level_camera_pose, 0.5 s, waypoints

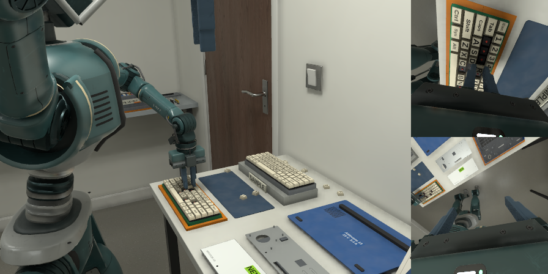R -6 48 601, 0 100 0, 10 0 -99, 110. L -88 557 1175, 0 100 0, 93 0 37, 17. Base. Camera 599, -2 32 95, 100 6 0
R498512400500600500510500401110 L478639544500600500593500537017 B500500500

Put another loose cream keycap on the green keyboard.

L478639544500600500593500537032
